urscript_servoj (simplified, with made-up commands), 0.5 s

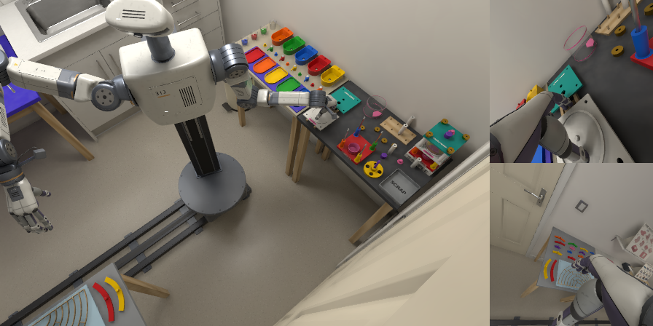R joints 41 123 -41 119 109 -46 8, 390 -488 405, 0 0 -100, 100 0 0, 96, tips 15 -12 123, 21 106 124, 4 106 125, -13 107 122, -28 104 102. L joints -17 9 64 103 -13 -83 47, 93 662 22, -14 -5 -99, 33 -94 0, 89, tips 15 5 125, 23 -99 125, 6 -99 125, -10 -40 66, -21 -39 59. Torso joints 790. Base. Camera 891 60 1276, -46 9 -88, 30 95 -6
right: servoj([0.7201, 2.1440, -0.7107, 2.0828, 1.8985, -0.8060, 0.1425])
right: rq_move(0)
right: set_thumb([0.015, -0.012, 0.123])
right: set_index([0.021, 0.106, 0.124])
right: set_middle([0.004, 0.106, 0.125])
right: set_ring([-0.013, 0.107, 0.122])
right: set_little([-0.028, 0.104, 0.102])
left: servoj([-0.3023, 0.1545, 1.1128, 1.7906, -0.2313, -1.4530, 0.8216])
left: rq_move(18)
left: set_thumb([0.015, 0.005, 0.125])
left: set_index([0.023, -0.099, 0.125])
left: set_middle([0.006, -0.099, 0.125])
left: set_ring([-0.010, -0.040, 0.066])
left: set_little([-0.021, -0.039, 0.059])
set_torso([0.790])
set_base([0.000, 0.000, 0.0000])

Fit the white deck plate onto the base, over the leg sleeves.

left: servoj([-0.3018, 0.1529, 1.1119, 1.7853, -0.2332, -1.4465, 0.8237])
left: rq_move(44)
left: set_thumb([0.015, 0.001, 0.125])
left: set_index([0.023, -0.093, 0.125])
left: set_middle([0.006, -0.094, 0.125])
left: set_ring([-0.010, -0.041, 0.066])
left: set_little([-0.020, -0.039, 0.059])
set_base([0.000, 0.000, -0.0002])
